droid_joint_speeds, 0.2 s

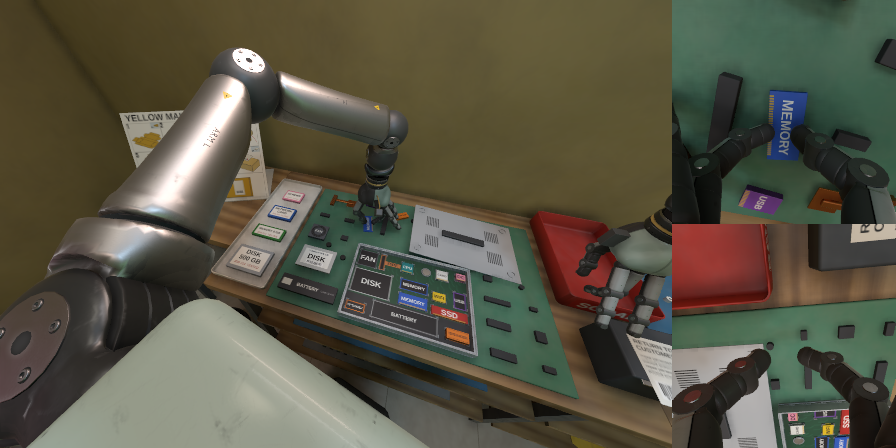R joints 126 38 -129 91 -74 27 -54, 577 -294 136, 0 0 -100, -98 -20 0, 21, tips 0 -20 145, 23 102 129, 0 19 147, -23 102 129. L joints 110 24 -125 84 -66 21 85, 599 195 28, -2 2 -100, -44 90 2, 12, tips 0 14 145, 23 -91 139, 0 -15 146, -23 -88 139. Torso joints 626. Base. Head 30 48. Camera 124 39 551, 58 34 -74, 50 -86 0

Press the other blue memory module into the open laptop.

[0.00, 0.00, 0.00, 0.00, 0.00, 0.00, 0.00, 0.83, 0.000, 0.000, 0.000, 0.000, 0.000, 0.000, 0.000, 0.000, 0.000, 0.000, 0.000, 0.000, 0.02, 0.00, 0.01, 0.01, -0.02, 0.01, 0.00, 1.00, 0.000, 0.000, 0.000, 0.000, 0.000, 0.000, 0.000, 0.000, 0.000, 0.000, 0.000, 0.000, 0.000, 0.000, 0.000, 0.00, 0.00, 0.00]
